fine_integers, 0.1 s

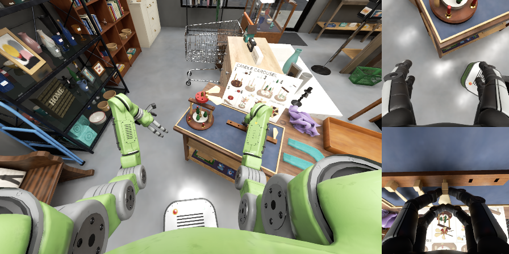R 559 -438 63, 37 -27 -89, 57 82 -1, 7, tips 18 -11 147, 18 11 147, -18 6 145, -18 -5 145. L 560 142 128, 19 -42 -89, -88 -47 3, 126, tips 18 74 147, 18 -74 147, -18 -74 147, -18 74 147. Base. Camera 106 -8 735, 57 -6 -82, -10 -100 0
55879,-43794,6333,8056,25571,-2028,663,1790,-1134,14669,1842,1129,14683,-1842,551,14509,-1842,-537,14506,56045,14217,12767,24246,-14353,5629,12610,1844,7401,14657,1842,-7409,14653,-1842,-7409,14653,-1842,7409,14653,0,0,0

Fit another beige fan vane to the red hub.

55883,-43829,7173,8052,25571,-2022,0,1795,26,14165,1842,-609,13905,-1842,-724,13865,-1842,703,13861,56043,14238,12766,24245,-14354,5642,12610,1844,7402,14656,1842,-7410,14652,-1842,-7410,14652,-1842,7410,14652,-3,-7,-2
